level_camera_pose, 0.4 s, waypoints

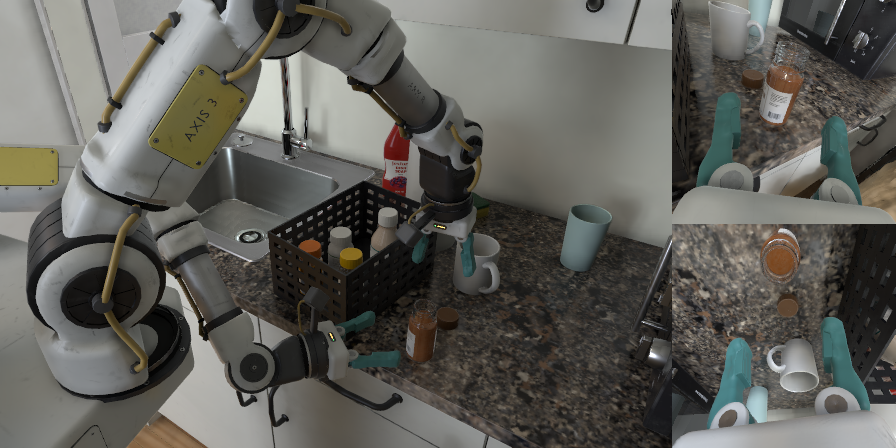R 155 441 589, 7 100 5, -87 4 49, 62. L 59 538 526, 93 9 36, 36 0 -93, 72. Camera 600, -1 54 84, 100 1 0
R539610397507600505413504549062 L515634382593509536536500407072

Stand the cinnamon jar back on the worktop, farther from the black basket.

R531610389510599506433502575062
